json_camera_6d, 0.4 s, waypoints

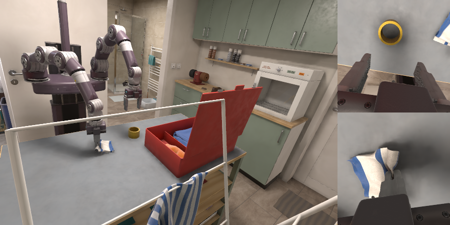R -400 171 957, -11 92 39, -90 7 -42, 3. L -232 -32 1093, -14 91 38, -78 14 -62, 80. Base. Camera 1462, 13 -92 -38
{"right": {"position": [-0.400, 0.171, 0.957], "rotation": [0.414, 0.397, -0.820, -0.904, 0.071, -0.422], "gripper": 0.003}, "left": {"position": [-0.232, -0.032, 1.093], "rotation": [0.613, 0.386, -0.689, -0.777, 0.135, -0.615], "gripper": 0.080}, "base": [0.000, 0.000, 0.000]}

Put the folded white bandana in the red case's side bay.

{"right": {"position": [-0.359, 0.093, 0.944], "rotation": [0.447, 0.379, -0.810, -0.886, 0.065, -0.459], "gripper": 0.000}, "left": {"position": [-0.233, -0.032, 1.093], "rotation": [0.613, 0.386, -0.689, -0.777, 0.136, -0.615], "gripper": 0.080}, "base": [0.000, 0.000, 0.000]}
